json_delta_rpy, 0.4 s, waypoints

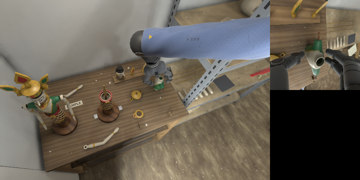R 912 -274 81, -5 -38 -93, -12 -92 38, 66, tips 0 -45 176, 15 43 178, -15 43 178. Base. Camera 528 70 801, 44 -23 -87, -33 -94 9

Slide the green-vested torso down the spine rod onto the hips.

{"arm": {"position": {"x": 0.0, "y": -0.9, "z": 0.0}, "grip": 0.34, "thumb": {"thumb_x": 0.0, "thumb_y": 7.8, "thumb_z": 0.1}, "index": {"index_x": 0.0, "index_y": -7.6, "index_z": 0.1}, "middle": {"middle_x": 0.0, "middle_y": -7.6, "middle_z": 0.1}}}
